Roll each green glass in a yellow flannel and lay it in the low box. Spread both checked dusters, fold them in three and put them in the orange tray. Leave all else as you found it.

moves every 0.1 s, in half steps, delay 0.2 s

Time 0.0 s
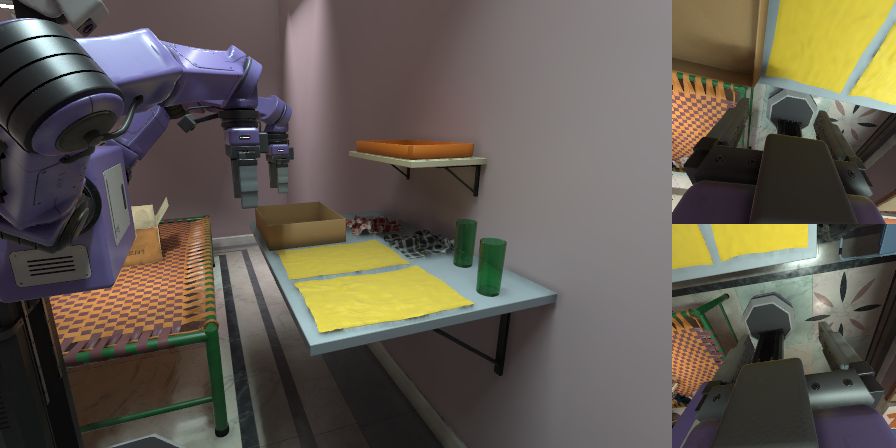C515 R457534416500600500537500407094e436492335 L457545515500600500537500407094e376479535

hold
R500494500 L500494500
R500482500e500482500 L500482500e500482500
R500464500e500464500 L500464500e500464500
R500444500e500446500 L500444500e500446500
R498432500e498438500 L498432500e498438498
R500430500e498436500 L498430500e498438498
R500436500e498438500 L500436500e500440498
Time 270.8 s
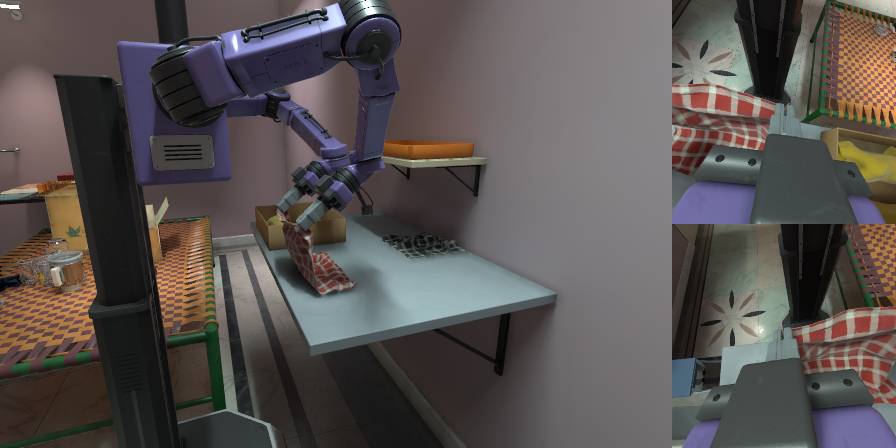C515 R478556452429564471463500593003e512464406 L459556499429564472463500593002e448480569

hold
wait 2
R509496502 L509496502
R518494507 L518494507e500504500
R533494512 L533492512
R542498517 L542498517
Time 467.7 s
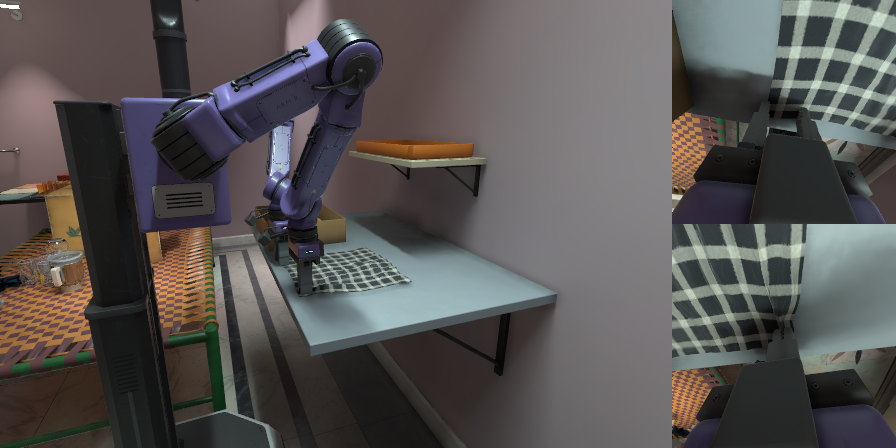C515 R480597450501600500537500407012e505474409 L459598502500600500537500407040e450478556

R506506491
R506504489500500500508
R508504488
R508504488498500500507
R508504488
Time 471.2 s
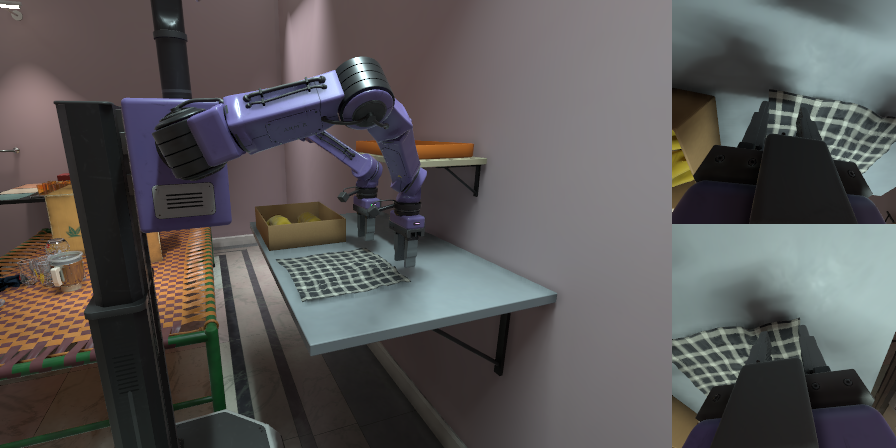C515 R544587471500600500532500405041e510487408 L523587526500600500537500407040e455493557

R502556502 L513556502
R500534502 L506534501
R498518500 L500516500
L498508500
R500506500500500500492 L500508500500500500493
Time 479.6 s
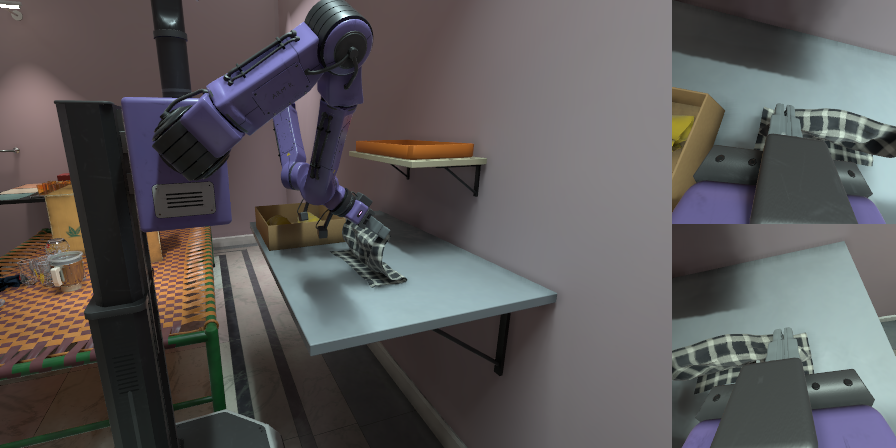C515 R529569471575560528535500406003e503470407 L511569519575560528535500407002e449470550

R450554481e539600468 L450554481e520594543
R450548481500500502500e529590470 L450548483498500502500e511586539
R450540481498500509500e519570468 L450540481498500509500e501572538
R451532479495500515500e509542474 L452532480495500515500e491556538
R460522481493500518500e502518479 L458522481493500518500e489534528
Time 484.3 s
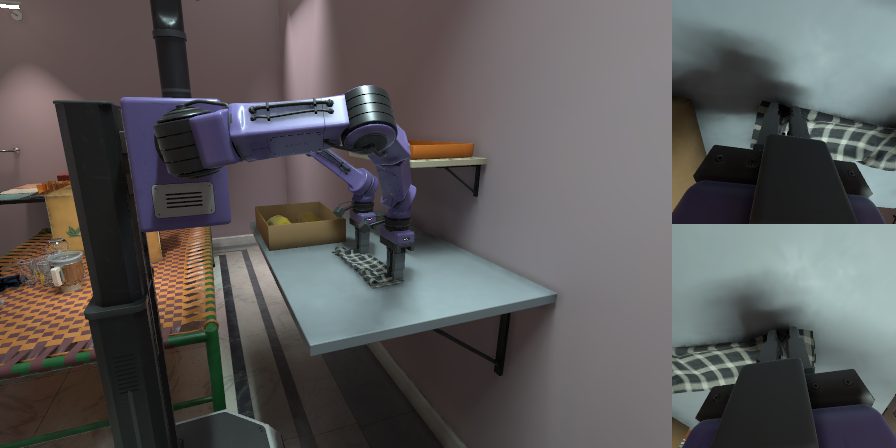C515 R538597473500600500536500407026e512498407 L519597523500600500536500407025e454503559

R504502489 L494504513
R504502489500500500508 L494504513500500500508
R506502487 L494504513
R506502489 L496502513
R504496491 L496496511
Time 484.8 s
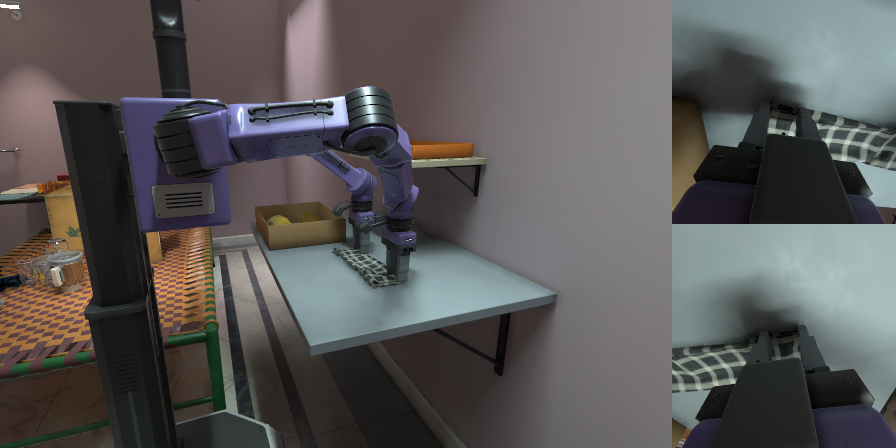C515 R539597471500600500535501406041e513499404 L519597525500600499536499407040e453503561

R501486496 L498488509
R500472498 L497472505e492486510
R496456499 L496458499e492482510
R492446499 L493446495
R488442500 L492442491
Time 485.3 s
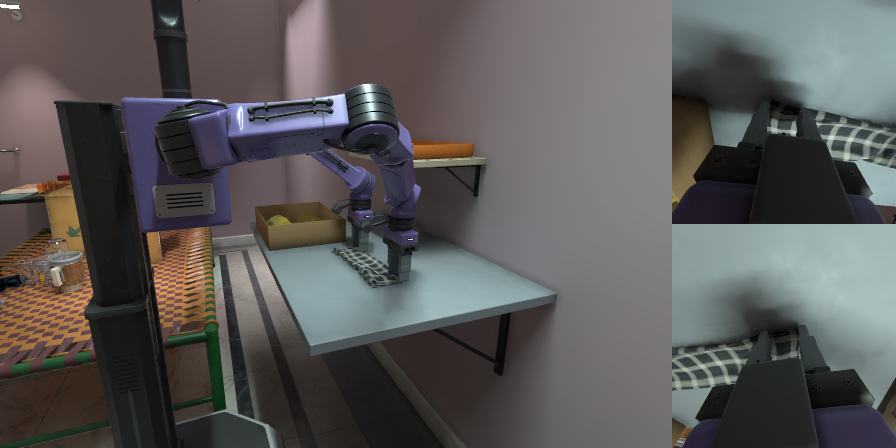C515 R540595470500600500535500407041e512496403 L518595527500600499536500407041e452501563

R488448500 L492448489
R488460500 L492460489
R490476500 L493476493
hold
R498496500498500500500
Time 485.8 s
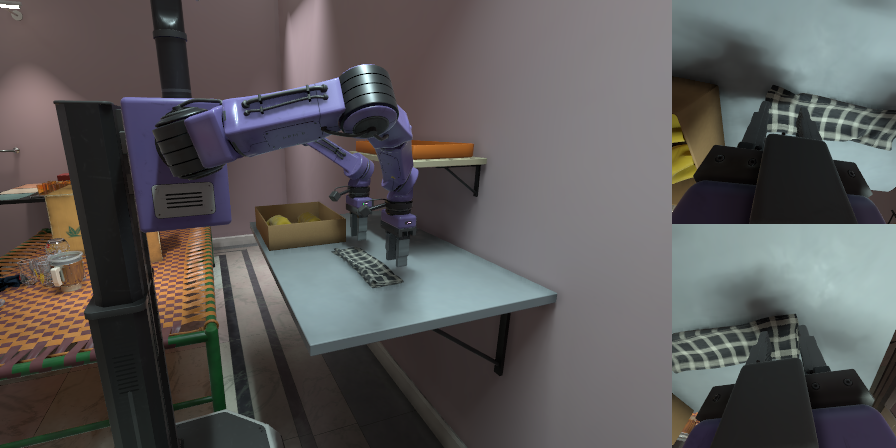C515 R538585470500600500536500407041e511490400 L516585525500600500536500407041e450495564

hold
hold
R500500500
R498500500500504500500 L500500498500504500500
R498500500500512500500e500500498 L500500498500512500500
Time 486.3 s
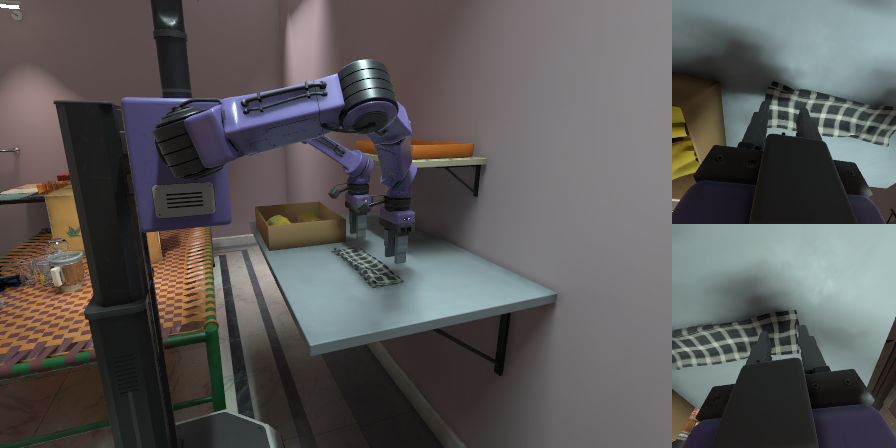C515 R537584470500600500536500407041e511490401 L516584525500600499536499407041e450494564

R496500503500524500500 L499500496500524500500
R495502505500536500500 L499500494500536500500
R493502507500546500500 L499502492500546500500e499514504
R491504508500550500500 L498502490500550500500e501520504
R491504508500552500500e498492513 L499504492500552500500
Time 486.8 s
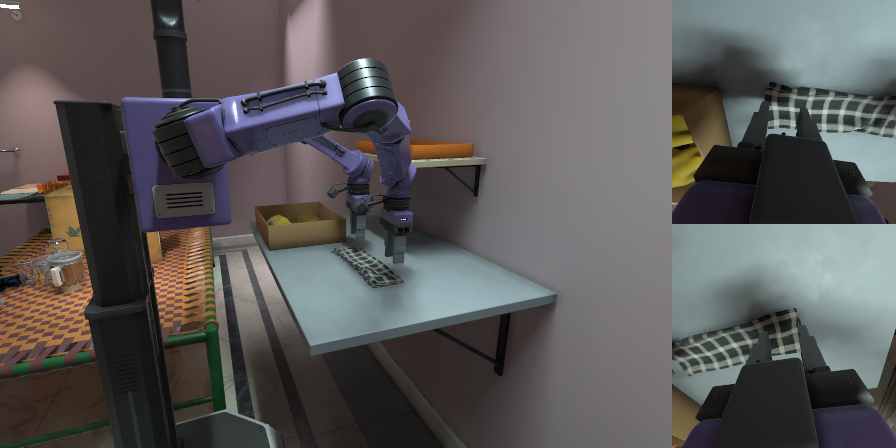C515 R536584471500600500519500402041e511489402 L516584524500600499519499402041e450495564

R491504508500552500500e498492513 L499504492500552500500
R493506507500552500500e498494513 L499506492500552500500
R493506507500550500500 L498506490500552500500
R493508507500550500497 L498508490500552500497
R493506505500550500500 L499508492500552500497
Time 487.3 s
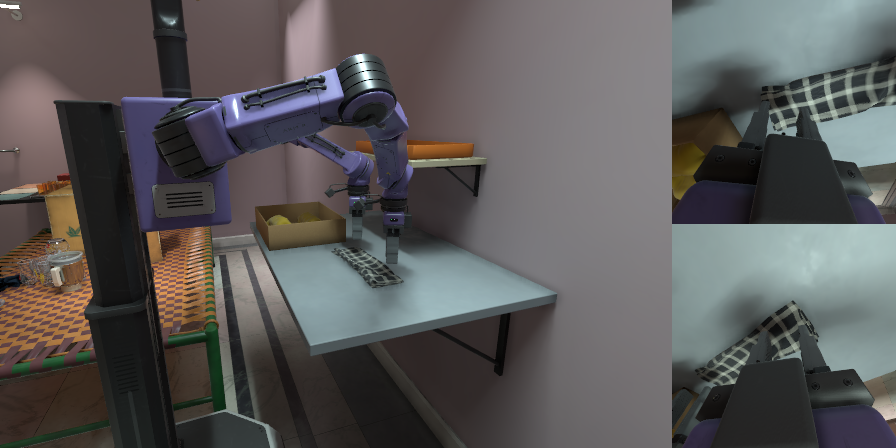C515 R535585472499600500482500402041e510487405 L516585523500600499483499402041e450499565

R493508505500552500500 L499508492500550500500
R493508505500552500500 L499508492500550500500
R493510507500552498500e495492517 L499510492500550500500e503518504
R493508507500550500500 L499510492500552500500e498518502
R493510507500550500500 L499512492500552498500e500522502
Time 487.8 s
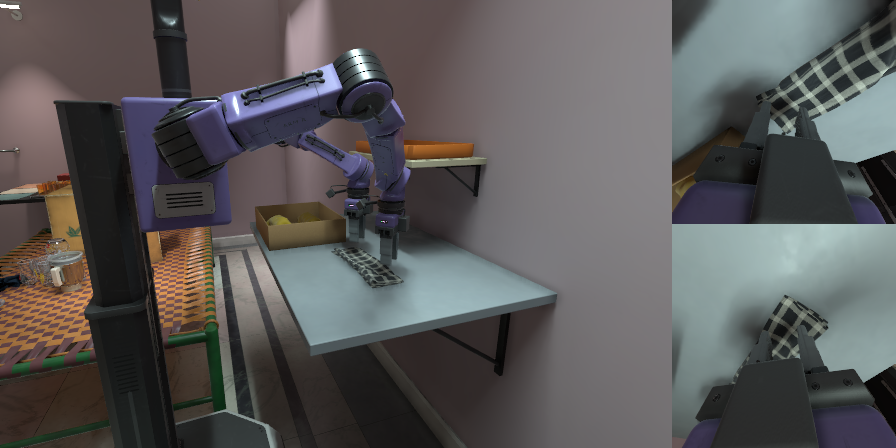C515 R534587474500600500448500414038e509484409 L515586521499600500449499414038e450501564

R491512508500550500500 L498512490500552498500e502518500
R491514508500552500500 L498514490500550500500e504520497
R491518508500552500500 L499516492500550500500e504520497
R493518507500552500500 L499518492500550500500e504520497
R495520505500552500500e497498515 L501520492500552500500e502522498
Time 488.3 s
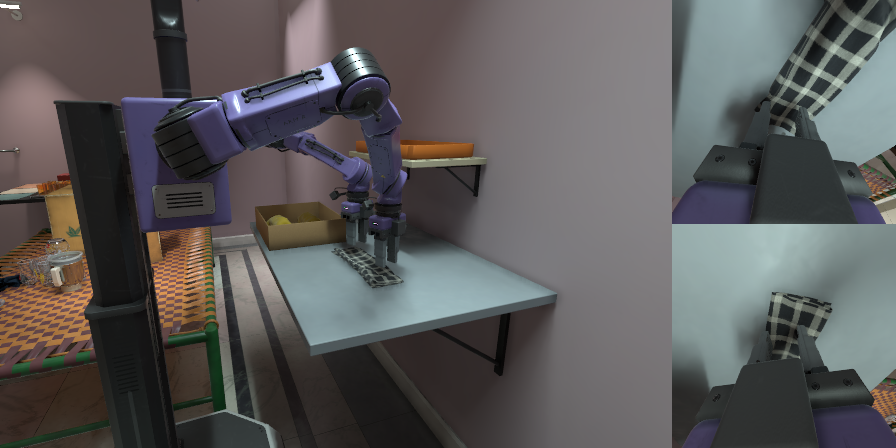C515 R532589475500600500421500438038e508483413 L515589519499600500421499438038e451506564

R497520505500544500500e495496525 L501520494500546500500
R498522502500534500500e498500521 L499522496500536500500
R498524502500522500500 L500524500500522498500
R498526500 L498526500
R500526500 L500526500
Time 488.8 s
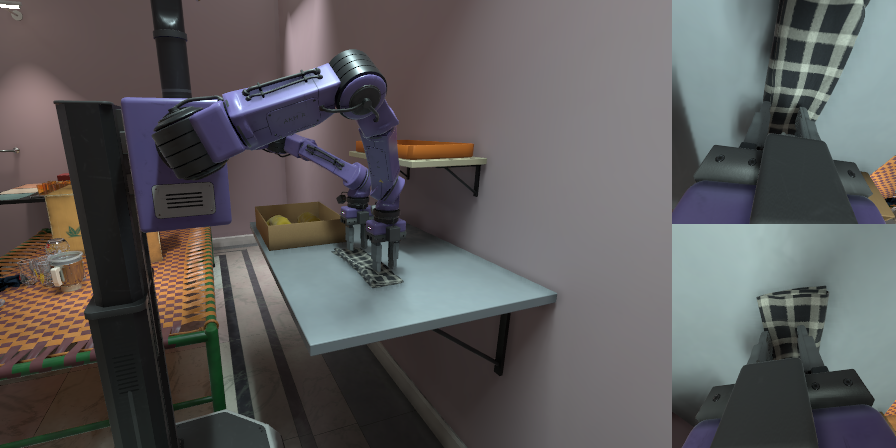C515 R531593476499600500407499464038e508483417 L515593518499600500407499464038e451510564

R500522500 L500522500
R500514500 L500516500
R500508500
hold
L500504500
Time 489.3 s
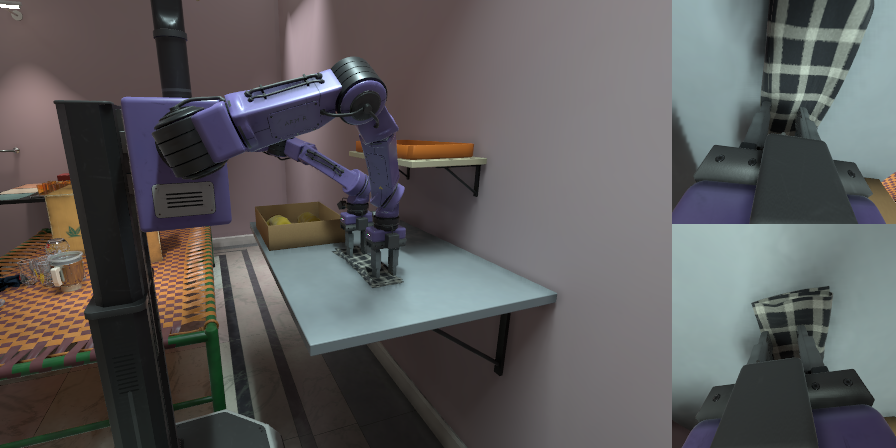C515 R531597476500600500406500465038e508485419 L515597518500600500406500466038e451512563

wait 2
R500504500
R500506500500500500493 L500506500500500502493
R498506498 L498506500
R495506497500500500490 L496506499500500502496
R493506495 L493504497
R491506496500500500492 L491504498500500500493
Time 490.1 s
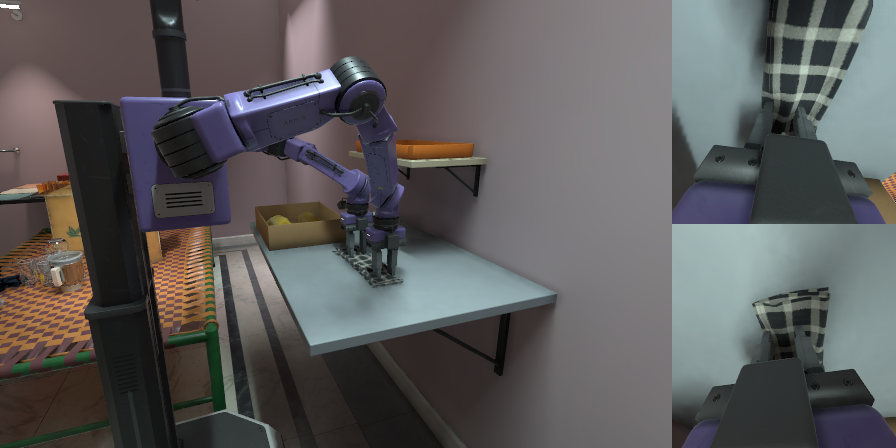C515 R531597476500600500406500465029e508485419 L515597518500600500406500466028e451512563

R491506496 L491504498
R491506496498500500496 L491504498500500500495
R491506496 L491504498
R491506496498500502493 L491504498500498502495
R491506496 L491504498
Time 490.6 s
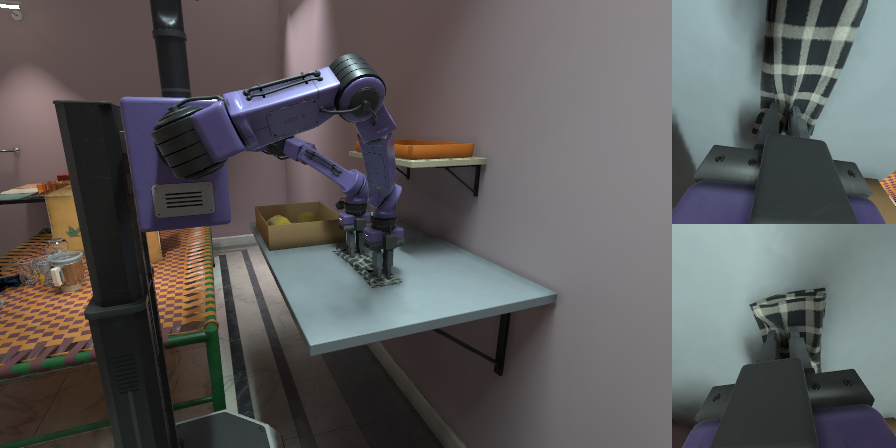C515 R530597476501600500406501466018e508484419 L514597517500600500406500466017e451511564

R491506496500500502496 L491504498500500502495
R491506496e496494509 L491504498
R491506496e492488512 L491504498500500500503
hold
hold
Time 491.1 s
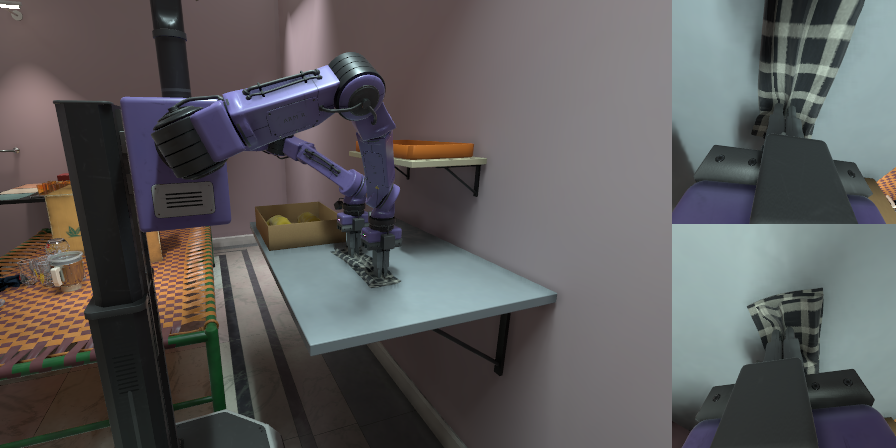C515 R528597475500600501406500466006e507483420 L512597517500600500406500466005e451511564

hold
R498506498498500500495 L498504500500500502495
hold
hold
hold
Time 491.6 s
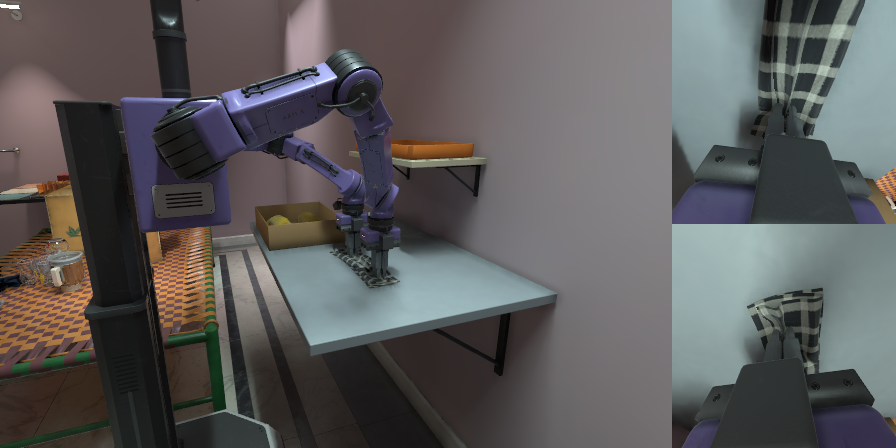C515 R528597475500600500406500466003e506482421 L512597517500600500406500465002e450511564

R500506498500498502500
hold
hold
R500502498 L500502500
R500498498 L500498500
